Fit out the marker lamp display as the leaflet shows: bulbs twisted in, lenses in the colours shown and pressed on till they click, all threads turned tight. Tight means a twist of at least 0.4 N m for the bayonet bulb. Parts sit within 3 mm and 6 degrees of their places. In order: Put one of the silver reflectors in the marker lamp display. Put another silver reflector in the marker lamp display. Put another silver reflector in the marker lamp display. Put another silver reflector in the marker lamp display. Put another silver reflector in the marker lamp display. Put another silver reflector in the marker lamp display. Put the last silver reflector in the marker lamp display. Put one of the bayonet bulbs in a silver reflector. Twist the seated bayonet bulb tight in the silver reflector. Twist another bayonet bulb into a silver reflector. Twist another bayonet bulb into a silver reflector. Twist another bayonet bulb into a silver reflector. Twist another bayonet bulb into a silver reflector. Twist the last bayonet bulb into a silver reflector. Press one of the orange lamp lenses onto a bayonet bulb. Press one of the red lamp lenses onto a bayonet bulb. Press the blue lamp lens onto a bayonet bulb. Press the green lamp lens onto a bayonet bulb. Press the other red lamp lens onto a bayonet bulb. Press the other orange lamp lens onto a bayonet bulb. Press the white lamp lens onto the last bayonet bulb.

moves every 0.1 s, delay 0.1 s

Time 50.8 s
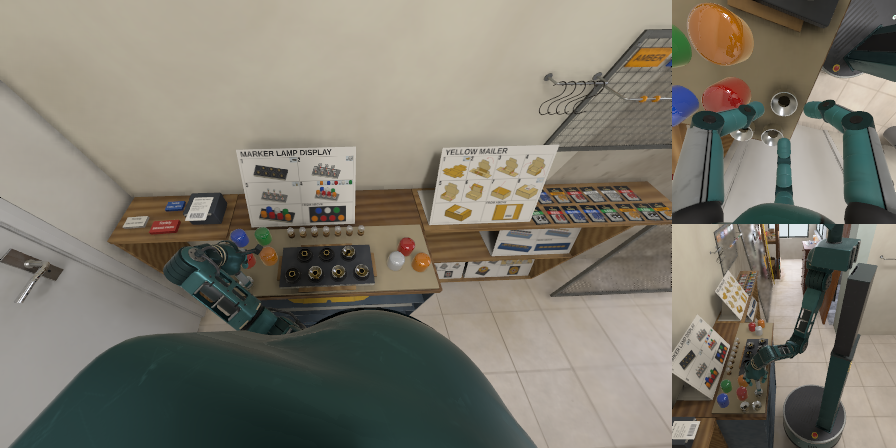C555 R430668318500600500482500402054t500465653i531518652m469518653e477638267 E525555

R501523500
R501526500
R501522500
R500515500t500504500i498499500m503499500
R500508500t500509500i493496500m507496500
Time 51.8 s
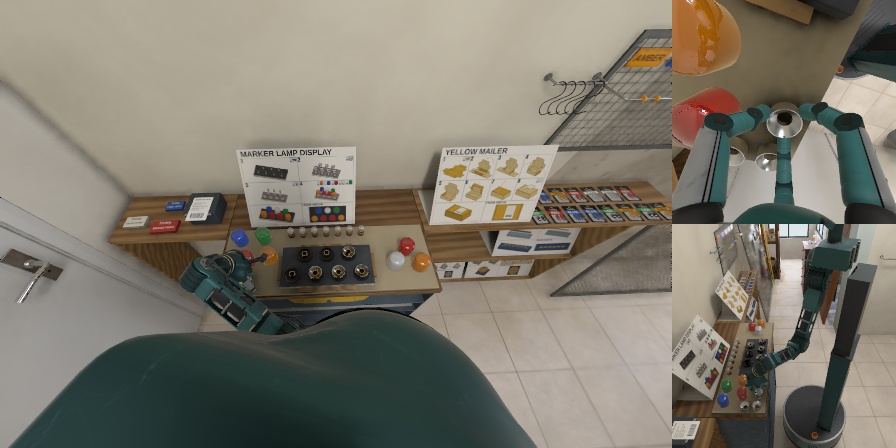C555 R430681318500600500482500402039t500473653i525514653m476514654e480640265 E525555

R500499500t500514494i484490492m516491492
R501490500t500510496i487492494m513493494
R504480500
R515473502500503500500t500510496
R527471504500506500500m514492494
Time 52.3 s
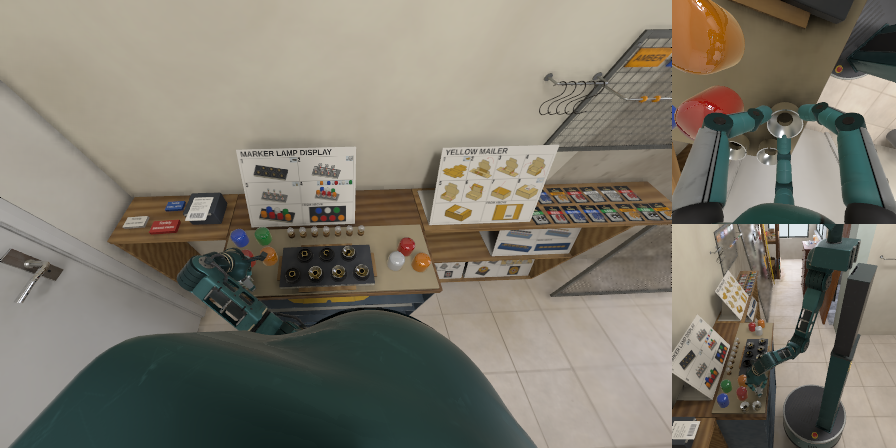C555 R431676318500600500481500402037t500475652i524514652m476514652e480640266 E525555

R539476506500509500500t500511496i486492494
R547484507500511499500t500513495i484491493m516491492
R550492508499512499500t500514494i482490491m518490491
R550498508499513499500
R547503507500513499500
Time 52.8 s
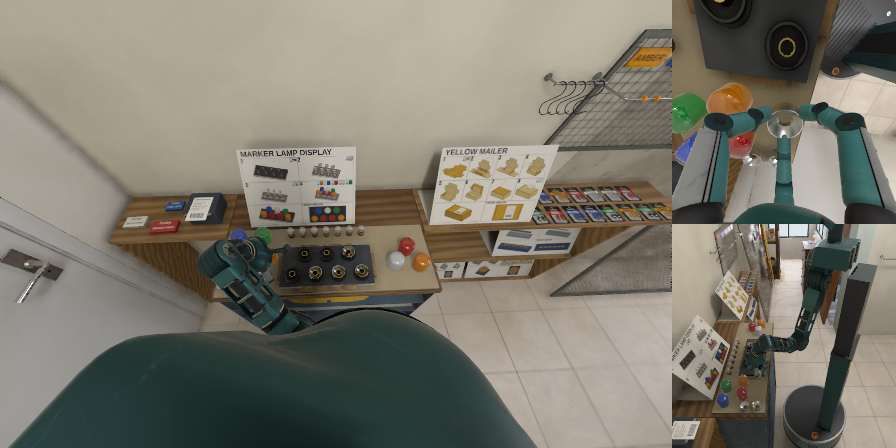C555 R454667321499600500463500407036t500475652i524514652m477513652e490643266 E525555

R539507506500511499500i482490492
R525511504500507500500
R511512502500504500500
R502508500
R500503500
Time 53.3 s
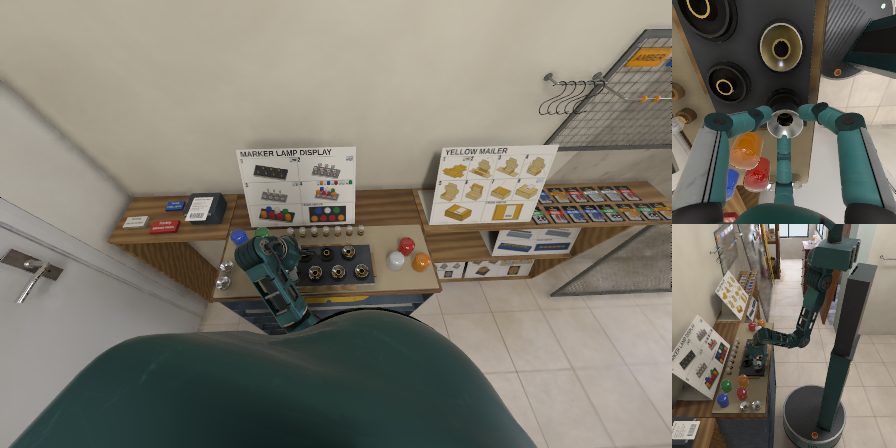C555 R468671324499600500450499413036t500475652i524514652m477514652e496645263 E525555

hold
hold
R500500500
R500501500
R500503500
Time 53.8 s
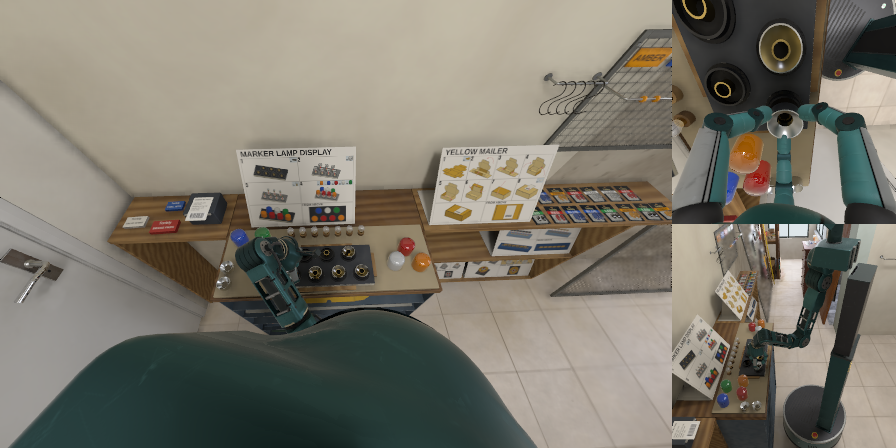C555 R468672324500600500450500413036t500475652i524514652m477514652e496645263 E525555

R500504500500499500500
R500505500
R500505500
R500505500
R500505500
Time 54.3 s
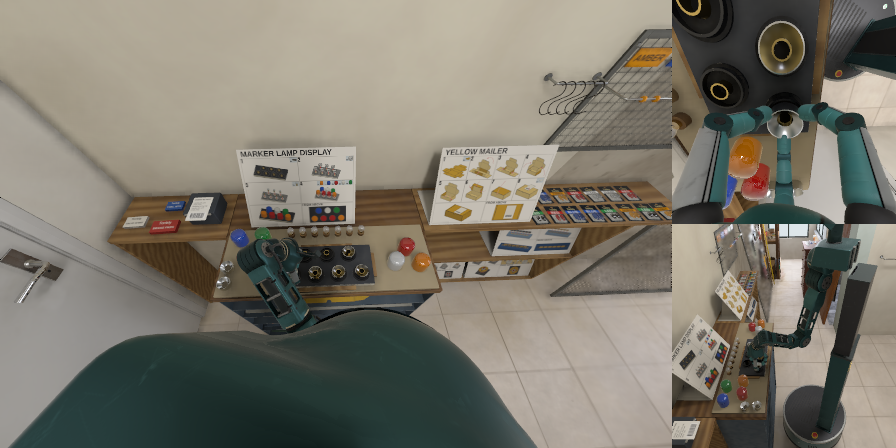C555 R468674324500600500451500413036t500475652i524514652m477514652e497645262 E525555

R500504500
R500503500
R500502500t500507498i491495497m510495497
R500502499t500501500i499500500m501500500
Rt500499500i501500500m499500500
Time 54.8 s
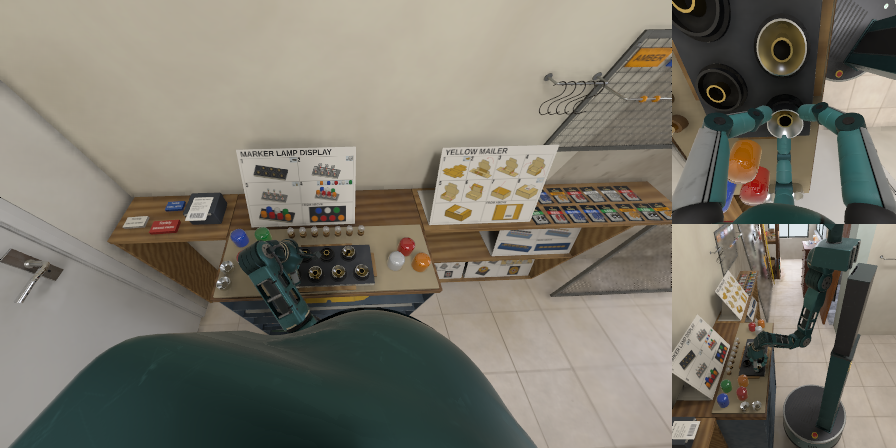C555 R468676324500600500451500413038t500475653i525514652m476514653e497646262 E525555

Rt500499500i501501500m499501500
R500500500t500498499i501501499m498501499
Rt500498499i502501499
Rt500492500i505503500m495503500
hold
